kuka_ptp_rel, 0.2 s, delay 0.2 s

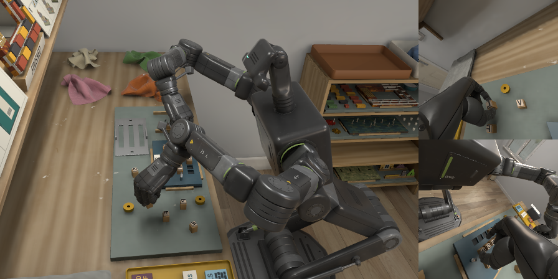R joints 122 41 -81 107 133 -80 -50, 417 -72 95, 1 0 -100, -49 87 0, 18, tips 15 23 124, 15 71 126, 7 43 73, -10 41 65, -21 39 58. L joints 144 47 -108 117 77 -88 92, 543 212 75, 0 0 -100, -91 -41 0, 5, tips 15 -32 124, 16 -60 125, 7 -44 70, -10 -41 62, -21 -39 56. Torso joints 94. Base. Camera 592 1049 894, -19 -79 -58, -98 18 8

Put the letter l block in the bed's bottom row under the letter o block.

R: PTP_REL {A1 -1.68, A2 -0.15, A3 0.96, A4 -3.40, A5 -0.96, A6 -11.22, A7 -14.19}
R: GRIP(18.3)
L: PTP_REL {A1 0.87, A2 -4.18, A3 2.46, A4 2.35, A5 2.56, A6 -0.25, A7 2.93}
L: GRIP(0.0)
L: SET_middle({middle_x 0.0, middle_y -0.1, middle_z -1.4})
L: SET_ring({ring_x 0.1, ring_y -0.4, ring_z -1.2})
L: SET_little({little_x -0.7, little_y -0.1, little_z -1.3})
